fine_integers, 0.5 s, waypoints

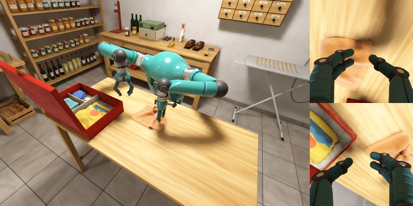R 510 -56 176, 4 6 -100, -76 65 1, 35, tips 0 -27 145, 12 26 146, -12 26 147. L 489 198 83, 0 0 -100, 97 25 0, 30, tips 0 24 146, 12 -23 147, -12 -23 147. Base. Camera 1073 465 714, -69 -37 -63, -51 86 5
51049,-5618,17649,-12972,27951,571,3524,0,-2651,14492,1151,2575,14606,-1152,2593,14708,48937,19780,8292,-19238,-24820,73,2995,0,2409,14557,1152,-2299,14678,-1151,-2294,14669,0,0,0

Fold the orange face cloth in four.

51063,-5679,17637,-12970,27949,586,3509,0,-2681,14499,1152,2574,14607,-1151,2581,14714,48957,17213,8308,-19279,-24808,46,3038,0,2417,14553,1152,-2337,14608,-1151,-2282,14675,2,2457,3
